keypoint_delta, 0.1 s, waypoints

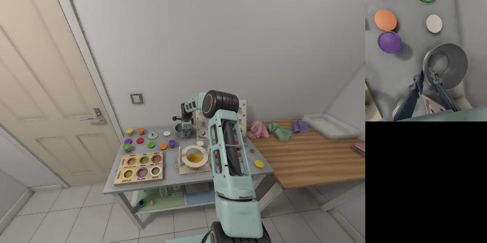R 17 642 711, -4 97 24, -15 -25 96, 17. Base. Camera 1557, 0 59 80, 100 0 0

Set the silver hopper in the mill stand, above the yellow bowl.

R500502499499500502500500502 B500500500
